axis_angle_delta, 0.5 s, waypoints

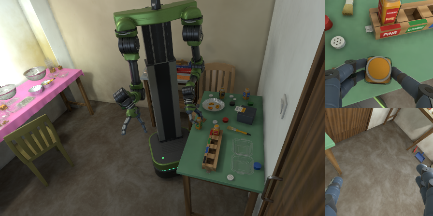R 525 -300 241, 69 -13 -72, 27 -87 41, 126, tips 0 -75 146, 12 74 147, -12 74 147. L 375 154 69, 45 36 -82, 63 -78 0, 37, tips 0 26 145, 12 -28 147, -12 -28 147. Base. Camera 1460 -223 1091, -79 9 -61, 20 97 -11

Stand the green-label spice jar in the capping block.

right index: 0.0 0.0 0.0; middle: 0.0 0.0 0.0
left position: 1.4 0.2 6.4; rotation: 0.01 0.04 1.00 4.1; gripper: 2.2; thumb: 0.0 -2.5 -1.0; index: 0.0 2.1 -0.7; middle: 0.0 2.3 -0.7
